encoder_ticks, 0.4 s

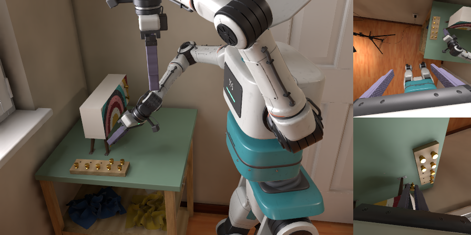R joints 69 62 -98 113 22 -60 -63, 554 -324 850, 69 -14 -71, 51 79 34, 16. L joints 152 9 -114 75 -29 99 -123, 372 28 1275, 0 0 -100, 0 -100 0, 128. Torso joints 377. Base. Camera 386 891 1630, -7 -87 -49, -99 10 -4
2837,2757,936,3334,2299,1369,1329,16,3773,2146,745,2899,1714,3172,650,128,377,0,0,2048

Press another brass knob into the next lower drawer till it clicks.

2624,2914,1003,3450,1911,1258,1989,0,3773,2145,745,2898,1713,3172,650,128,377,0,0,2048
